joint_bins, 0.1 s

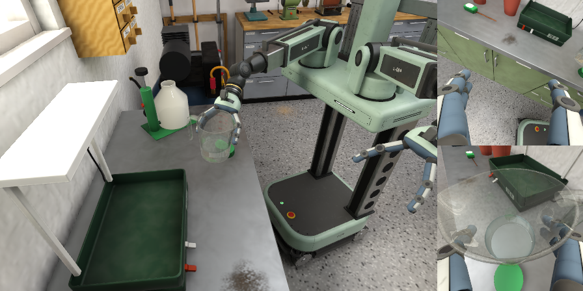R joints -20 87 76 29 -39 47, 666 129 1036, 61 54 -58, 71 -70 10, 109, tips 0 -67 146, 12 60 147, -12 58 147. L joints 64 99 8 44 -80 33, 416 540 1101, 74 -4 -68, 7 -99 14, 126, tips 0 75 145, 12 -74 147, -12 -74 147. Torso joints 691. Camera 896 791 1537, -27 -74 -62, -93 37 -4

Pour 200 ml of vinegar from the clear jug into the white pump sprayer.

128 132 121 106 125 150 191 128 128 128 128 128 128 128 128 128 128 128 128 128 128 128 255 128 128 128 128 128 128 128 128 128 128
